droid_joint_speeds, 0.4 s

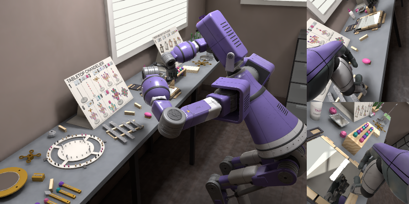R joints 149 25 -117 89 84 -100 133, 594 -187 80, 0 0 -100, 24 -97 0, 10, tips 18 29 106, 18 65 108, 6 43 74, -10 40 66. L joints 122 76 -64 120 100 -72 1, 471 229 152, 0 0 -100, -70 71 0, 11, tips 17 -29 106, 18 -65 108, 7 -44 74, -10 -40 66. Torso joints 253. Base. Camera -289 1344 827, 50 -74 -45, -84 -54 -3

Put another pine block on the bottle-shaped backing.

[-0.09, -0.48, 0.16, -0.18, -0.04, 0.05, -0.17, 0.90, 0.000, 0.000, 0.000, 0.000, 0.000, 0.000, 0.000, 0.000, 0.000, 0.000, 0.000, 0.000, -0.01, 0.00, 0.00, 0.00, 0.00, 0.01, 0.00, 0.88, 0.000, 0.000, 0.000, 0.000, 0.000, 0.000, 0.000, 0.000, 0.000, 0.000, 0.000, 0.000, 0.002, 0.000, 0.000, 0.000]
